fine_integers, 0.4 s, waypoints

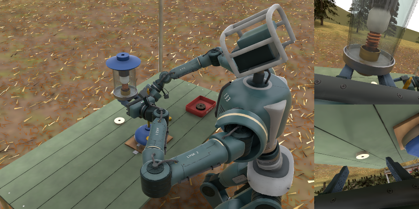R 613 -221 88, 48 59 -65, -76 64 2, 90. L 522 107 361, 91 -42 0, -42 -91 0, 46. Base. Camera 16 1013 1015, 31 -77 -56, -93 -37 0
61301,-22071,8839,-9734,21167,4671,8991,52193,10681,36149,19815,-4408,19847,4634,0,0,0

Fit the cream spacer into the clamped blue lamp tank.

68964,-16202,8493,-8614,21252,4299,8991,52166,10694,36320,19756,-4402,19888,3640,-23,-14,1
